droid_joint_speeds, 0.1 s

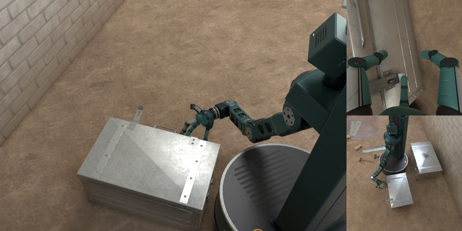R joints 7 25 49 88 -95 85, 486 171 158, -10 76 -64, -16 -65 -75, 83, tips 0 -51 153, 44 25 152, -42 24 152. Torso joints 17. Camera -403 708 1453, 60 -30 -74, -44 -90 1

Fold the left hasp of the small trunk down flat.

[-0.09, -0.12, 0.14, 0.05, 0.05, 0.07, 0.42, 0.000, 0.000, 0.000, 0.000, 0.000, 0.000, -0.011, 0.005, 0.002, 0.000]
